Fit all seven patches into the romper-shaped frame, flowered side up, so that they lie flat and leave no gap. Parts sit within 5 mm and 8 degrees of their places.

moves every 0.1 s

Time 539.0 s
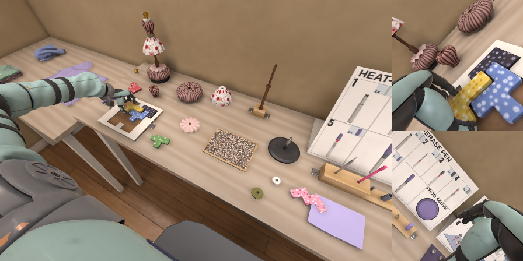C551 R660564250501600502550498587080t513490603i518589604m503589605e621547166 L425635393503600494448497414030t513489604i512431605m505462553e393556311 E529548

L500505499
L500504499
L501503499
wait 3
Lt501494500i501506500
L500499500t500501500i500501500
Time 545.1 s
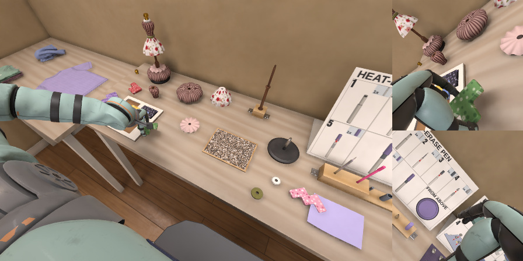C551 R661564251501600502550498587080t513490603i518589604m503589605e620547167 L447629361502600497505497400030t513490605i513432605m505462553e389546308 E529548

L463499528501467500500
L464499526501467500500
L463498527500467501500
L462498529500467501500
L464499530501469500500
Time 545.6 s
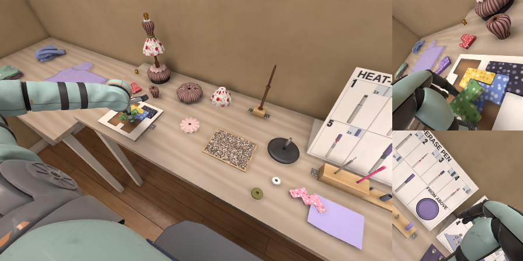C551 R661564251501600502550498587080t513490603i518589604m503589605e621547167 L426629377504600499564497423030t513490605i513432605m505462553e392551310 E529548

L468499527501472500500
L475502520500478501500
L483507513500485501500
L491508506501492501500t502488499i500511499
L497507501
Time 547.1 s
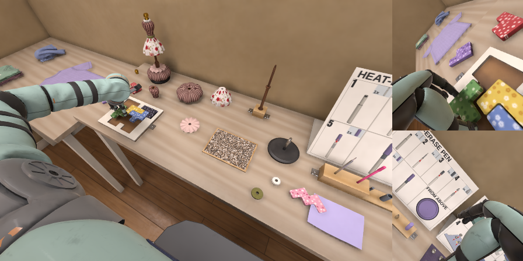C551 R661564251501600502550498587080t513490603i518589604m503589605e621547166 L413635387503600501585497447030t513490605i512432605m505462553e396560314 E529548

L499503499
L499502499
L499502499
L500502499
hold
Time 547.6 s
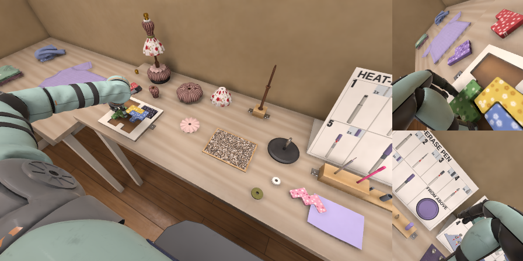C551 R661564251501600502550498587080t513490603i518589604m503589605e621547166 L413637387503600501585498447030t513490605i512432605m505462553e396562314 E529548

hold
L500499501
Lt500492499i501509499
L500498501t500497500i500503500
Lt500501500i500499500
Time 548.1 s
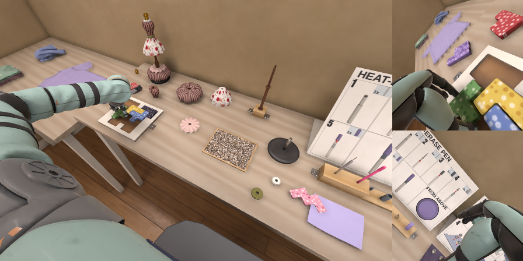C551 R661564251501600502550498587080t513490603i518589604m503589605e621547166 L413637387503600501585498447031t512491605i512431605m505462553e397562315 E529548

Lt500501500i500498500
Lt500502500i500498500
Lt500502500i500498500
Lt500505500i500496500m500500501
Lt500504500m500501505
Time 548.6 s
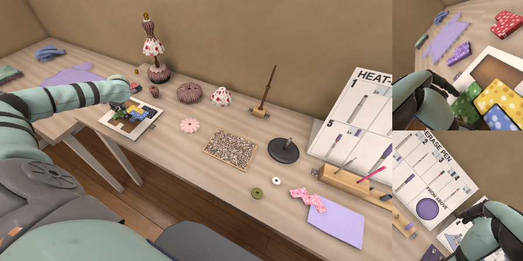C551 R661564251501600502550498587080t513490603i518589604m503589605e621547166 L413637387503600501585497447037t512495605i512427605m505463553e397562315 E529548

Li501497500m500500505
Lm500500505
Lm500500505
hold
Lm500500503
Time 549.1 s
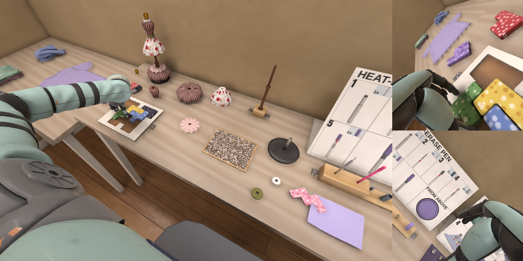C551 R661564251501600502550498587080t513490603i518589604m503589605e621547166 L413637387503600501585497447040t513497605i513425605m505463562e397562315 E529548

hold
Lm500500501
L500498499
L500495499
L499487499
L501480498
L511476496500504500500
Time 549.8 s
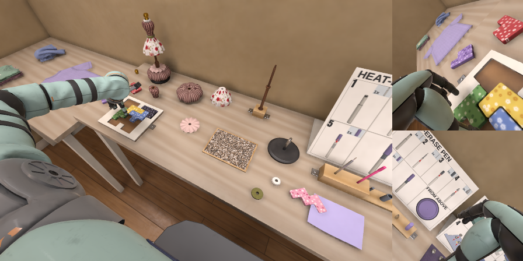C551 R661564251501600502550498587080t513490603i518589604m503589605e621547166 L414632387503600501585498447040t512497605i513425605m505463562e396559314 E529548

L523475494499508500500
L535484490499511500500
L543494487500512500500
L547498486500512500500
L547499485500512500500e511509510
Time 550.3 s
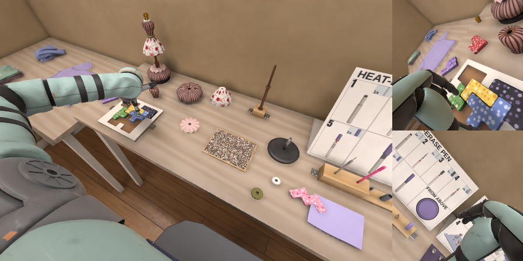C551 R661564251501600502550498587080t513490603i518589604m503589605e621547166 L431625382503600500574498433040t512497605i513425605m505463562e398558317 E529548

L545499486500512500500
L542500488499511500500
L533502489499509499500
L524504491500507499500
L513505494500504500500
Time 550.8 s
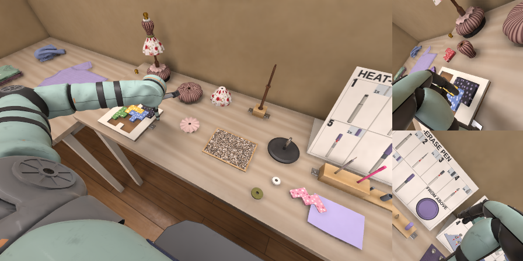C551 R660564250501600502550498587080t513490603i518589604m503589605e620547166 L455626375502600499558498419040t512497605i513425605m505463562e404564321 E529548

L505505497
L501503498
L499501499
hold
hold
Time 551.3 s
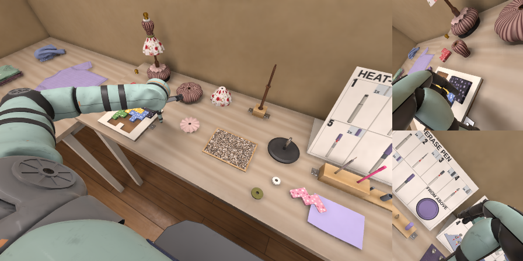C551 R660564250501600502550498587080t513490603i518589604m503589605e620547166 L456628375502600499557498418040t512497605i513425605m505463562e405566321 E529548

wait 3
L499499500
hold
hold
B500499500
B496494500
L499498499 B489485499
B482474498
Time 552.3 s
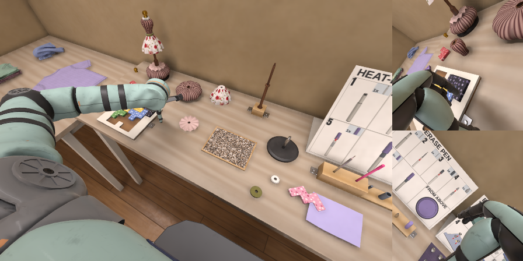C552 R660563250501600501550499587080t513490603i518589604m503589605e621547164 L457629374503600498557497418040t512497605i513425605m505463562e406565319 E529548

L502494494501501500500 B475465498
B470457498
B467453498
B465451498
B466451497
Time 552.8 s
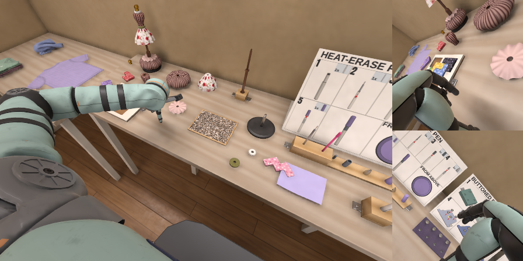C551 R660564250500600502550498587080t513490603i518589604m503589605e621548163 L456628375502600499557498418040t512497605i513425605m505463562e406565318 E529548

B468455497
B472460498
B478468499
B484478499
B492489499
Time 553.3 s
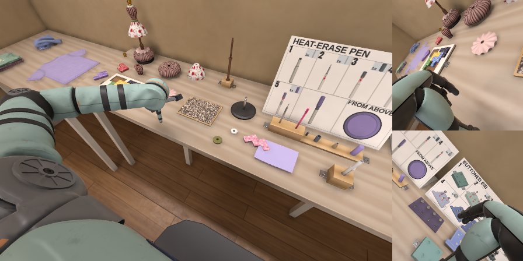C551 R660565251500600502550498587080t513490603i518589604m503589605e619547169 L456627376502600499557498418040t512497605i513425605m505463562e403566323 E529548

L497502503
hold
hold
hold
hold
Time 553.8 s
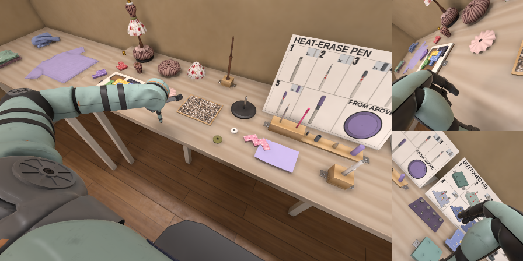C552 R661564250501600502550498587080t513490603i518589604m503589605e621547165 L457628374503600499557497418040t512497605i513425605m505463562e405565320 E529548

hold
hold
hold
L500500500t500501500i500499500
L510499497500501500500
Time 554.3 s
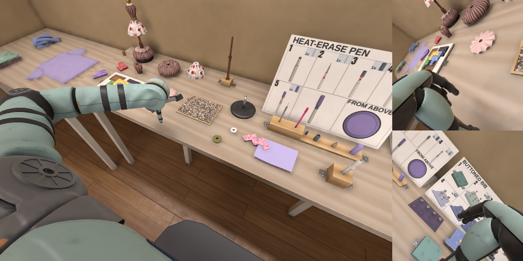C551 R660564250500600502550498587080t513490603i518589604m503589605e620547166 L456628375502600499557498418040t512497605i513425605m505463562e405566321 E529548

L522499493500503500500
L536499488500504500500
L547499485500505500500i500499500
L555499484500507500500
L558499484500507499500t500501500
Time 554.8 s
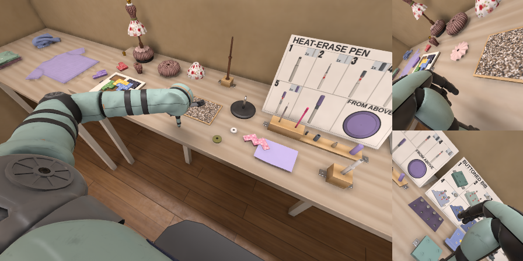C551 R660564250501600502550498587080t513490603i518589604m503589605e620547166 L475628370502600499551498414041t512497605i513424605m505463562e419574327 E529548

L559500483500507499500
L559500482500507500500t500501500i500499500
L559498481500508500500
L558497479500508499500
L556498479501507499500
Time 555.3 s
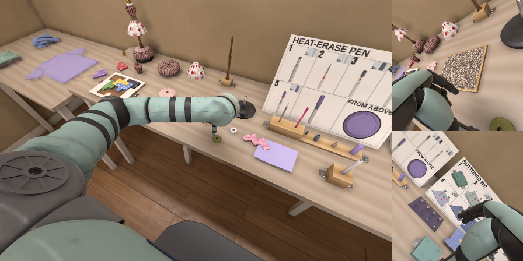C551 R660564250501600502550498587080t513490603i518589604m503589605e620547166 L509628360502600498538498407043t513499605i513423605m505463562e446581332 E529548

L555499479500507499500
L556498479500507499500
L558497480500507499500
L556498483500507499500
L551499486500507499500
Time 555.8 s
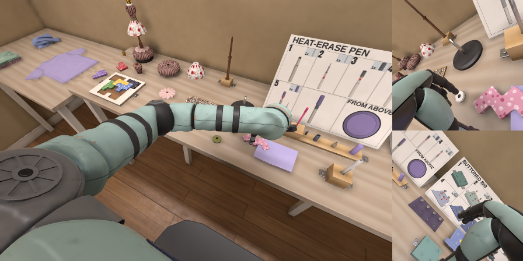C551 R660564250501600502550498587080t513490603i518589604m503589605e620547166 L542628349501600498525498403043t513499605i513423605m505463562e476582327 E529548

L540500489500505499500
L527502493501504499500
L512505497
L502506500
L498503501
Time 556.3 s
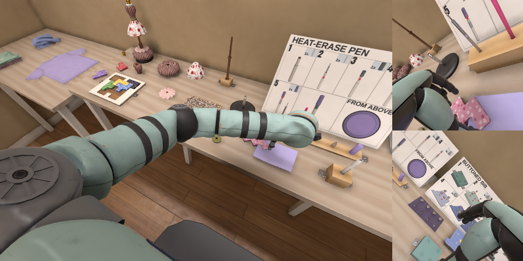C551 R660564250500600502550498587080t513490603i518589604m503589605e620547166 L558631345501600498518498402043t513499605i513423605m505463562e488581322 E529548

hold
hold
hold
L498505499
L497511500499500499500
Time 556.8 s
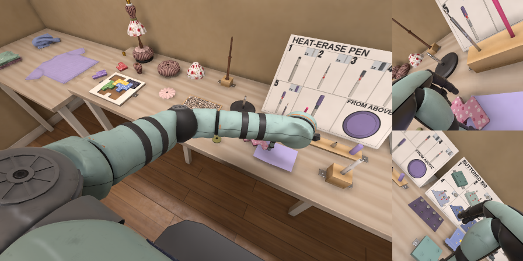C551 R660564250500600502550498587080t513490603i518589604m503589605e620547166 L558632345501600498518498402043t513499605i513423605m505463562e487582322 E529548

L498513500
L498512500
L498508500
L498505500t500498500i500502500
L498502500t500492500i500508500
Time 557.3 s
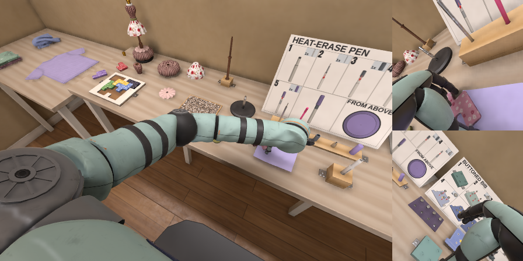C551 R660564250500600502550498587080t513490603i518589604m503589605e620547166 L558639345502600498518497402043t513499605i513423605m505463562e487584320 E529548

Lt500489500i500511500
L499499500t500489500i500510500
Lt500498500i500503500
Lt501495500i501506500m500500498
L498498499t501491499i501510499m500500497
L498495499i501509499
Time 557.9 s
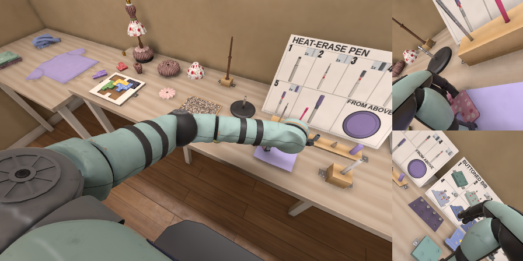C551 R660564250500600502550498587080t513490603i518589604m503589605e620547166 L558639345502600498518497402031t513491605i513431606m505463561e487584320 E529548

L499491499t500489499i501512499m500500497
L499487500t500488499
L499485500m500500497
L499488499e502493503
L499492499
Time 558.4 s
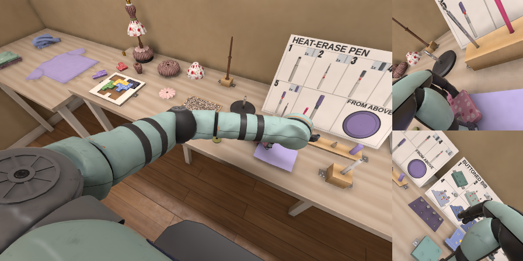C551 R660564250500600502550498587080t513490603i518589604m503589605e620547166 L558634345502600498518497402030t512491605i513432606m505463557e487582322 E529548

L499495500m500500498
hold
L498498500
Lt501488499m500500498
L498497499500501500500
